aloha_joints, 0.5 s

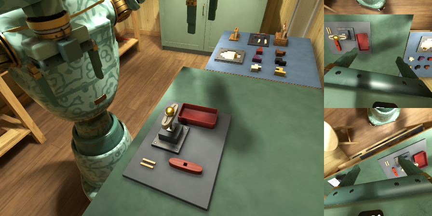R joints 130 43 -88 119 -102 121 -143, 379 -161 1120, 0 0 -100, 0 100 0, 110. L joints 136 40 -100 93 163 -127 98, 485 214 1160, 0 0 -100, 0 100 0, 110. Torso joints 273. Base. Camera 762 -323 1368, -48 56 -67, 79 60 -6
[2.370, 0.705, -1.747, 1.621, 2.845, -2.224, 1.717, 1.00, 2.264, 0.752, -1.540, 2.085, -1.777, 2.117, -2.493, 1.00, 0.273, 0.000, 0.000, 0.000]

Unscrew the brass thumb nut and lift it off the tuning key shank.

[2.374, 0.706, -1.747, 1.625, 2.848, -2.225, 1.721, 1.00, 2.265, 0.754, -1.539, 2.088, -1.776, 2.117, -2.491, 1.00, 0.273, 0.041, 0.007, 0.000]
